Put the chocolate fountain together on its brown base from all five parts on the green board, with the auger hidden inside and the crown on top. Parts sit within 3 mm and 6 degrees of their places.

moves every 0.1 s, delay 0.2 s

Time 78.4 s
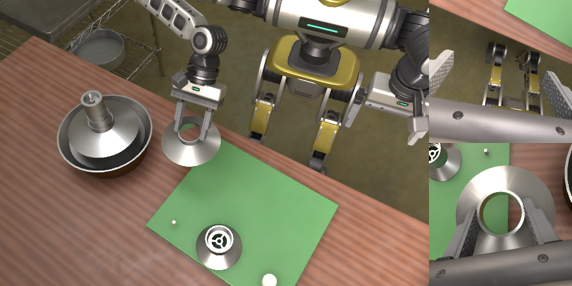C558 R476678376479583448408501538054e442632462 L576655360500600500406500534110e644620373

R461464511500509501500e500500517
R460466511500509501500e500500515
R458470512500508501500
R456474512500508500500
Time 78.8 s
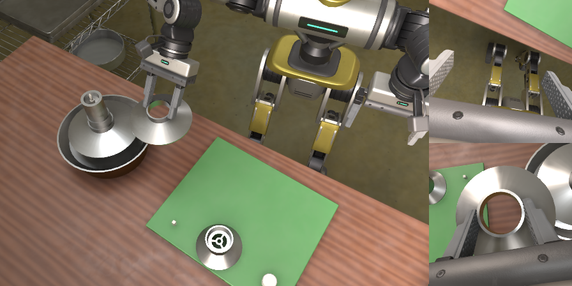C558 R460662380472582451413500550054e442631471 L577655360500600500406500534110e644620373

R454479513500507500500
R454484513499506501500
R457491512499504501500
R462498511500502501500
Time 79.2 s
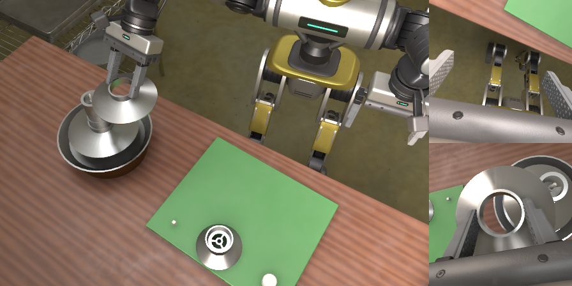C558 R440652385467583454419500559054e441634476 L576655360500600500406500534110e644620373

R471509508
R481518505
R490521502
R497519501
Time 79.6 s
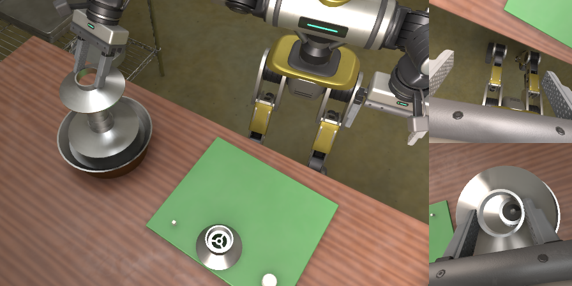C558 R425653389465582455421500561054e440640479 L576655360500600500406500534110e644620373

R500514500
R501508500
R500504500
hold
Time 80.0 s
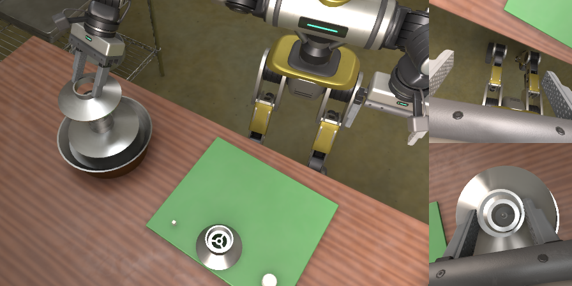C558 R423660390465582455421499561054e440643481 L576655360500600500406500534110e644620373

hold
hold
R501505500
R501510500
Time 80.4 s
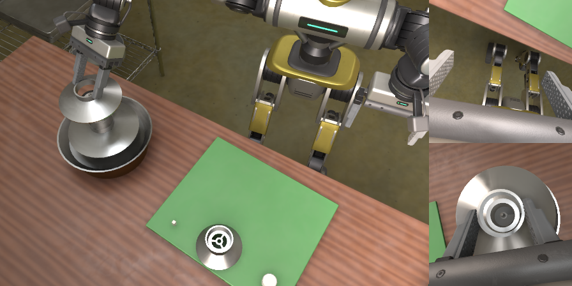C558 R423661390465582455421500561054e440643481 L576655360500600500406500534110e644620373

R500511500
R500508500
R500506500
R500505500
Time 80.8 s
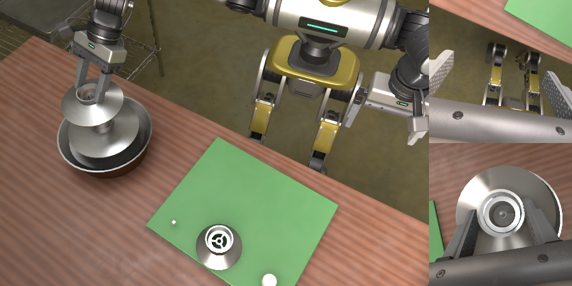C558 R424665389465582455421500561054e440644482 L576655360500600500406500534110e644620373

R500503500
hold
hold
R501508500
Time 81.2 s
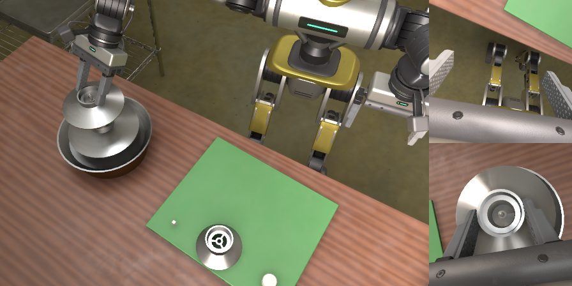C558 R423667389465582455421500561054e440645482 L576655360500600500406500534110e644620373

R501517500
R500523500
R500525500
R500521500
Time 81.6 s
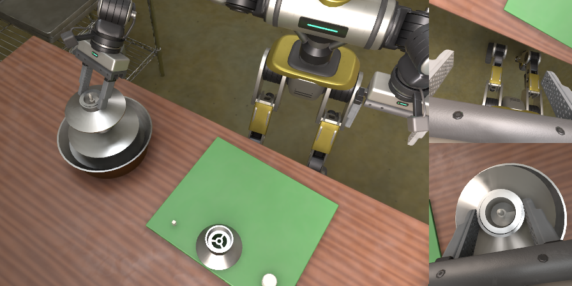C558 R424674389465582455421500561054e439647484 L576655360500600500406500534110e644620373

R500515500
R500509500
R500506500
hold
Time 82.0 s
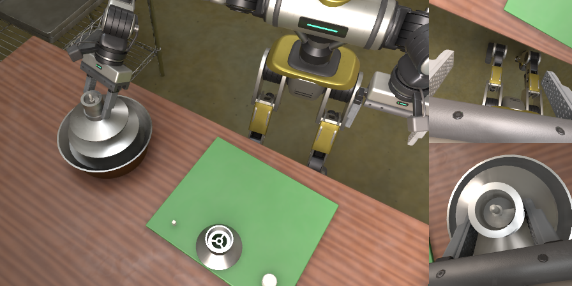C558 R424680389465582455421500561054e439649485 L576655360500600500406500534110e644620373

hold
hold
R500502500500500500522
hold
hold
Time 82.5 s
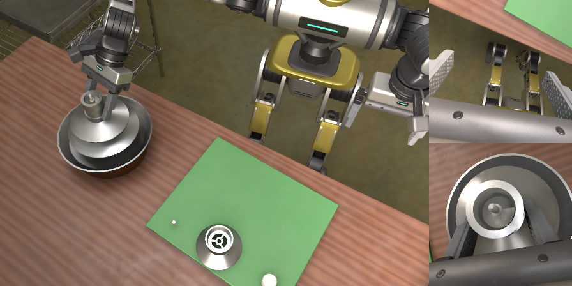C558 R424681389465582455421500561055e440650485 L577655360500600500406500534110e644620373

hold
R501499501
R505496507
R511492514
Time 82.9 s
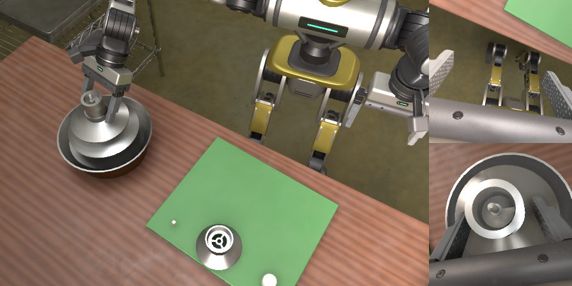C558 R424681390465582455421500561076e440650485 L577655360500600500406500534110e644620373

R518488522
R523486526
R526489519
R527493506
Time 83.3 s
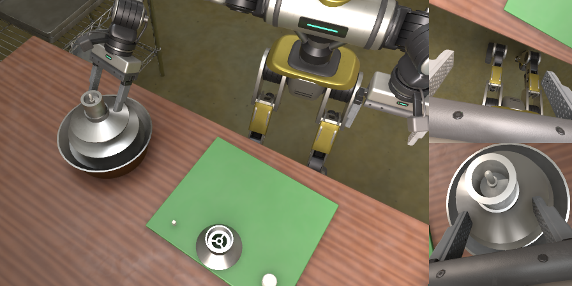C558 R431676398465582454421500561076e441654491 L576655360500600500406500534110e644620373

R528501486501497499500
R529507469501495499500e495474473
R530510459501493499500e496466464
R531509457501492500509
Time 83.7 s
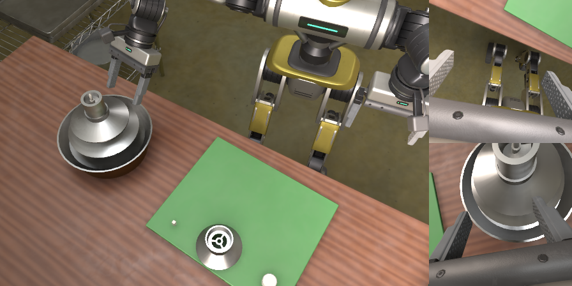C558 R443676394467582454418500558076e440649486 L576655360500600500406500534110e644620373

R532511457500491499500
R531512456500491499500
R531511456500491500500
R532511455500490500500
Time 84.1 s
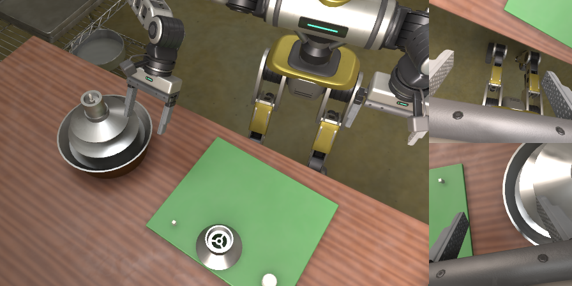C558 R457681376473583451412500547085e440636468 L576655360500600500406500534110e644620373

R532510455499490499500e512488455
R532510456499490499500e514490457
R532510456499490500500
R532510456499490500500
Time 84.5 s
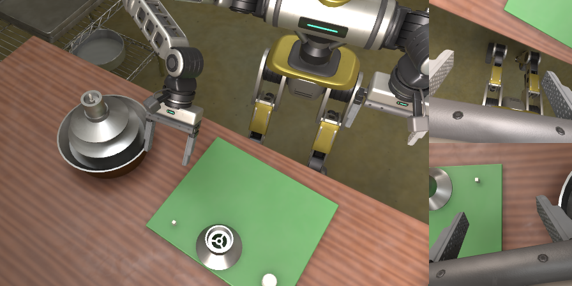C558 R471685357481583448406500534085e446631448 L576655360500600500406500534110e644620373

R531511456499491500500
R531511456498492500500
R531510456498493500500e526505460
R530510457499494500500
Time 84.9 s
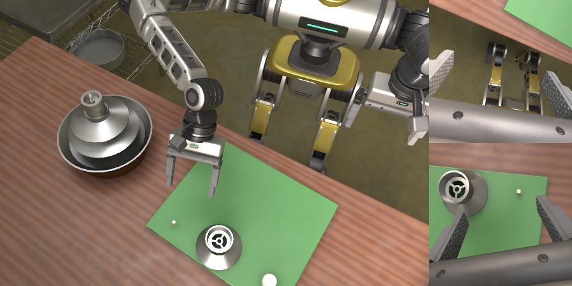C558 R485690338488583445402500522085e455632429 L576655360500600500406500534110e644620373

R526513463
R521516470499499500500
R512515482
R504512493
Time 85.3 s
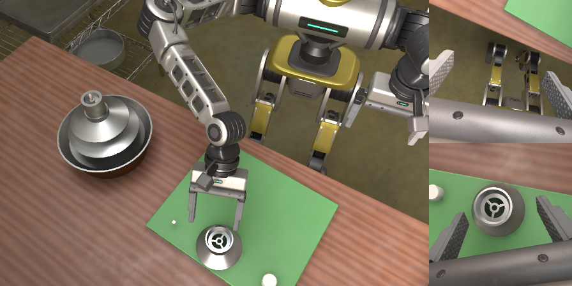C558 R497696323490582444401500517085e467636415 L577655360500600500406500534110e644620373

R500507498
hold
hold
hold
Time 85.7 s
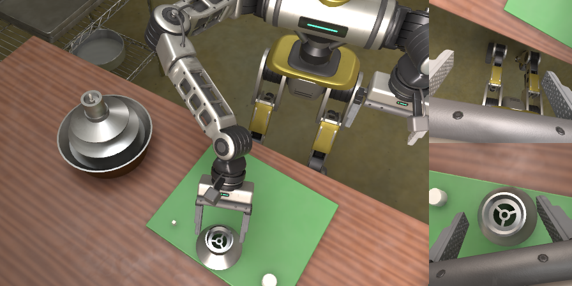C558 R499700321490582444401500517085e469638413 L576655360500600500406500534110e644620373

R499506500
R500512500
R500516500
R500517500
R500514500
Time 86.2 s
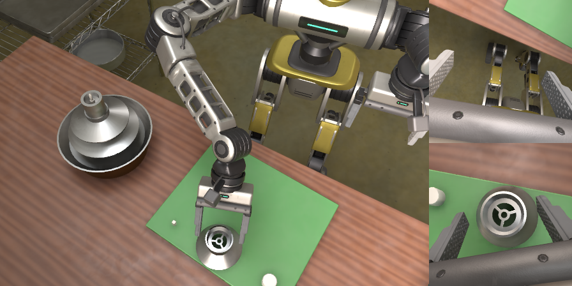C558 R498703321490582443401500517085e469640412 L576655360500600500406500534110e644620373

R500510500
R500508501
R500506500
R500503500
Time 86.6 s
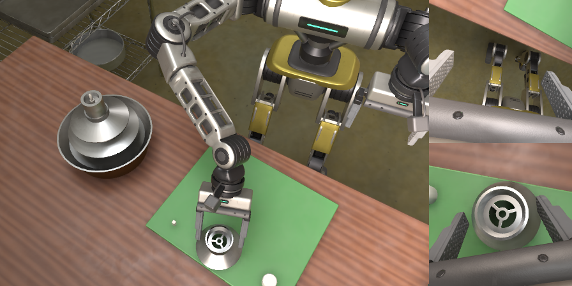C558 R498708321490582444401500517085e469643411 L577655360500600500406500534110e644620373

hold
hold
R500500500500500500467
hold
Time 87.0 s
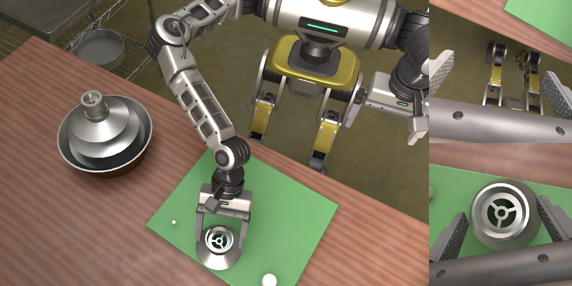C558 R498710321490582443401500517085e469643411 L577655360500600500406500534110e644620373

hold
hold
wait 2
R500492500
R498482502
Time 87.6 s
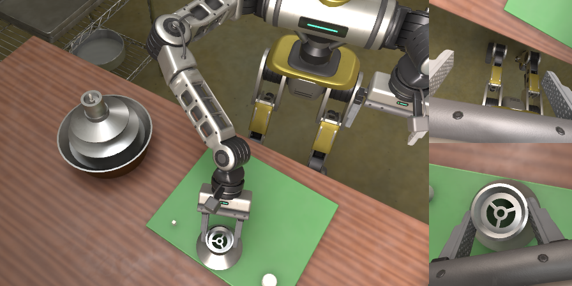C558 R498710321490582443401500517061e469643411 L576655360500600500406500534110e644620373

R492471507e493481511
R485467515e486480518
R476467523500502500500e479482526
R470471529501504500500e476485531
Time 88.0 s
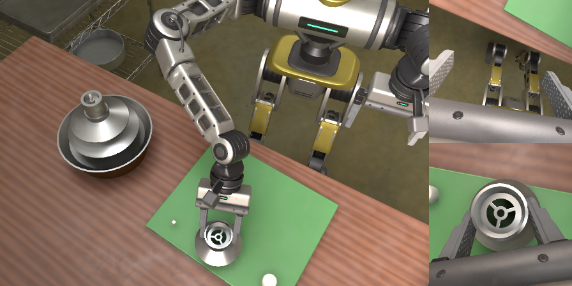C558 R496701323490582443401500517061e465637416 L577655360500600500406500534110e644620373

R468472531501504500500e477486534
R468473531500505500500e479488535
R467473531500506500500e481490535
R467473531501506500500e483492535
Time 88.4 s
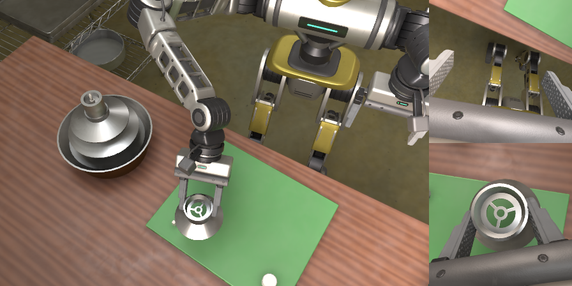C558 R483688335488582444402500522061e455631430 L576655360500600500406500534110e644620373

R468472531501506500500e485494535
R468472531500506500500e487496535
R467472531500506500500
R467473531501507500500
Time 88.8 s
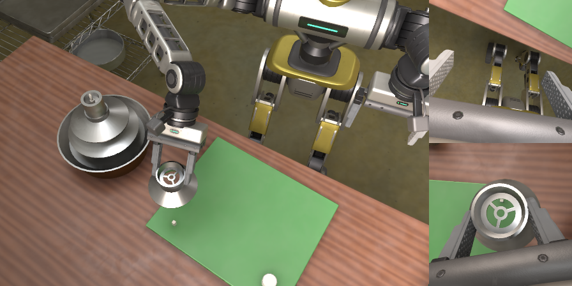C558 R467674350482582446405500531061e448628446 L576655360500600500406500534110e644620373

R468473531500507500500
R468472531500506500500
R467473531500506501500
R467474531500506501500
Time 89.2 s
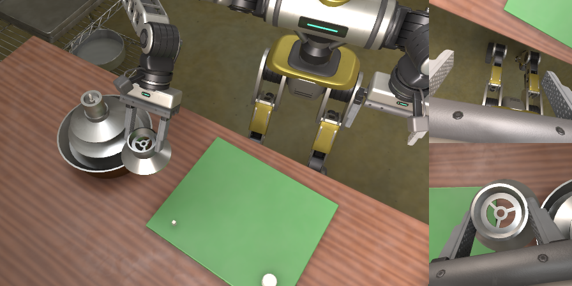C558 R454664362478582448408500539061e443629460 L577655360500600500406500534110e644620373

R467476531500505500500e498504526
R467478531500505500500
R469482530500504501500
R471487528500503500500
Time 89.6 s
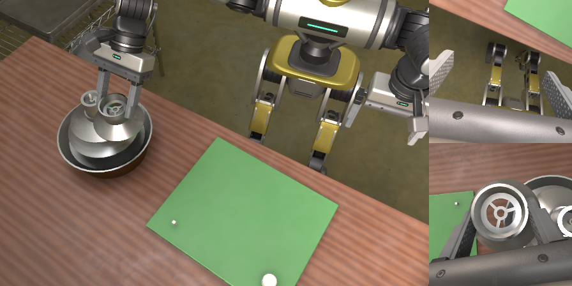C558 R439653375474582449411500546061e442632471 L577655360500600500406500534110e644620373

R475492524
R479498520
R486509514
R491518509
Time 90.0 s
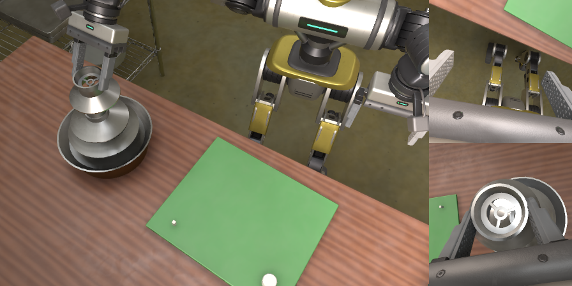C558 R427648386472582450413500549061e441637478 L576655360500600500406500534110e644620373

R495521504
R498519501
R501514500
R501509500
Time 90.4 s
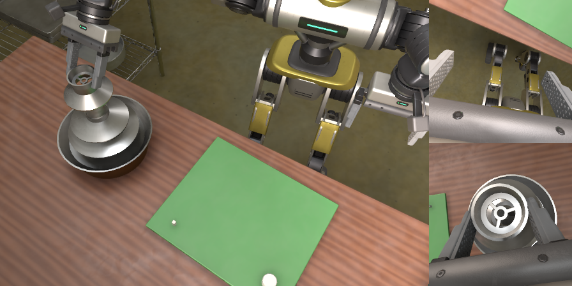C558 R423655390472582450413500549061e440642482 L576655360500600500406500534110e644620373

hold
R500501500
hold
hold
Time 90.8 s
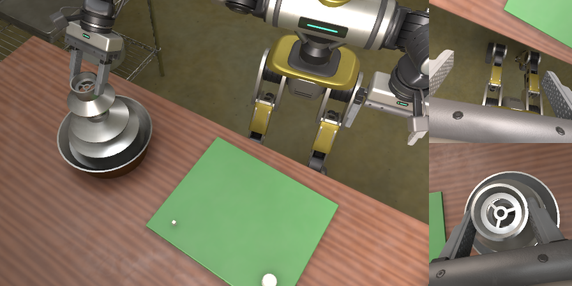C558 R424659390472582450413500549061e440643483 L576655360500600500406500534110e644620373

R500504500
R500509500
R500510500
R500509500
R500507500
